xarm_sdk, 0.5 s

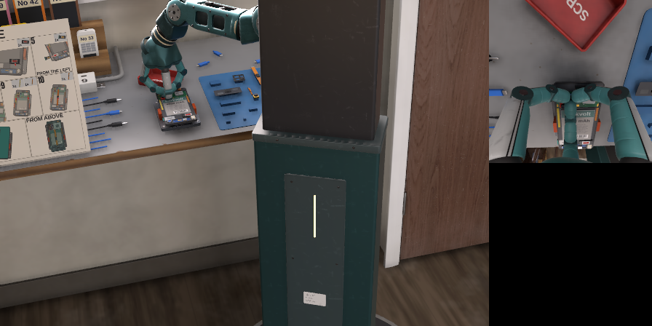R 241 450 24, 5 0 -100, -2 -100 0, 4, tips 0 -10 137, 9 5 137, -9 5 137. Base. Camera -1395 -237 979, 80 24 -55, 26 -96 -5
arm.set_servo_cartesian([241.3, 449.9, 24.1, -180.0, -2.8, -1.2])
arm.set_gripper_position(24)
arm.move_thumb(0.0, -9.7, 136.8)
arm.move_index(9.4, 5.5, 136.7)
arm.move_middle(-9.1, 5.3, 137.0)
base.move(0.0, 0.0, 0.0)

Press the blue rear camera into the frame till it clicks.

arm.set_servo_cartesian([241.1, 450.0, 23.3, -180.0, -2.7, -1.2])
arm.set_gripper_position(0)
arm.move_thumb(0.0, -6.4, 134.3)
arm.move_index(4.1, 2.5, 132.6)
arm.move_middle(-3.5, 2.2, 132.0)
